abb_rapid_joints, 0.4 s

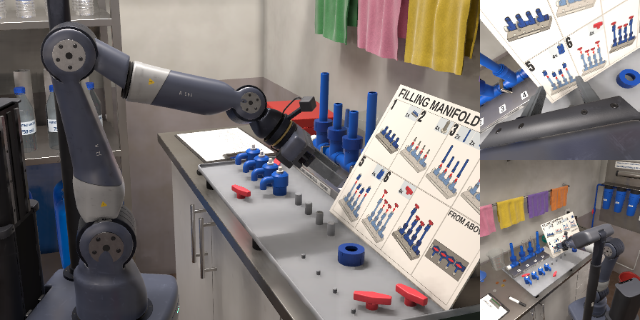R joints -17 -1 106 -20 26 25, 500 103 151, 78 9 -63, 11 -99 0, 62. Torso joints 385. Base. Camera 473 -1126 580, -12 94 -31, 99 13 -1
MoveAbsJ [-17.2,-1.2,105.8,-19.6,26.0,25.0], vmax, fine, tool0;
g_MoveTo 62.1;
Set_torso [385.2];
Set_base [0.0,0.0,0.0];

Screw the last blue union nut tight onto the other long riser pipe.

MoveAbsJ [2.8,0.8,106.4,13.3,26.4,-17.5], vmax, fine, tool0;
